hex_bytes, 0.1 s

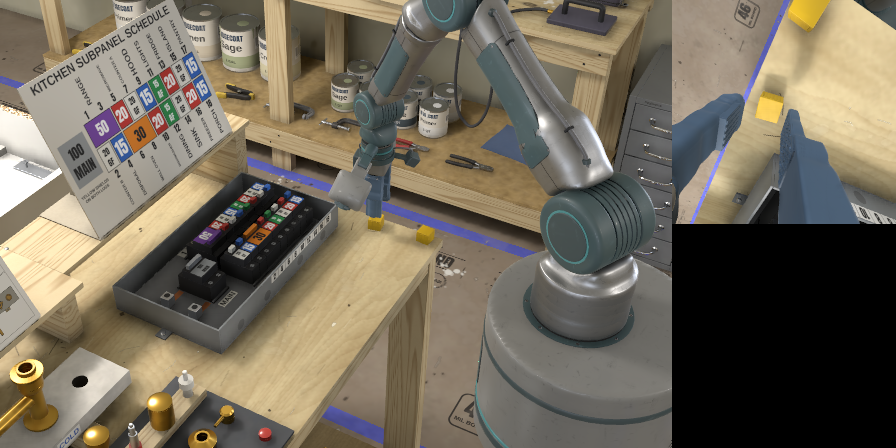R 78 1146 1504, -1 100 0, -32 0 -95, 41. Base. Camera 2065, 0 62 79, 100 0 0

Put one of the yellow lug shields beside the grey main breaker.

8008008008008008008BA800800800
